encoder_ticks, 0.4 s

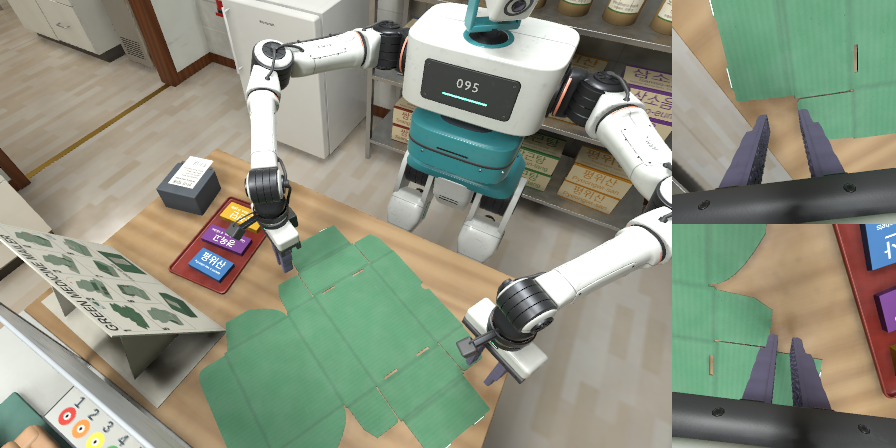R joints 101 30 -115 71 -74 76 62, 566 -222 844, -1 0 -100, -43 -90 0, 16. L joints 94 35 -103 71 -83 82 10, 568 251 843, -1 1 -100, -42 -91 0, 36. Torso joints 305. Base. Camera 929 178 1620, -52 -36 -77, -53 85 -4
3198,2391,740,2859,1204,2908,2756,16,3121,2446,876,2852,1103,2980,2157,36,305,0,0,2048

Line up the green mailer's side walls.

3161,2389,732,2856,1184,2867,2758,0,3084,2439,869,2841,1087,2943,2155,0,305,0,0,2048
